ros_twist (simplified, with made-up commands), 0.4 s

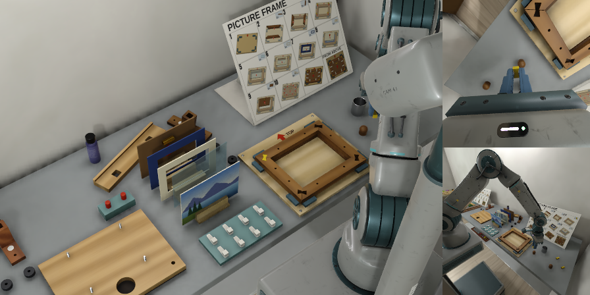R 415 -386 103, 0 0 -100, 60 80 0, 11. Base. Camera -302 644 1224, 55 -40 -73, -58 -81 0

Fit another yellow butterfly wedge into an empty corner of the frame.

twist: {linear: {x: -0.088, y: 0.182, z: -0.050}, angular: {x: -0.01, y: 0.00, z: -0.23}}
gripper: {position: 0.000}
cmd_vel: {linear: {x: 0.000, y: 0.000}, angular: {z: 0.000}}
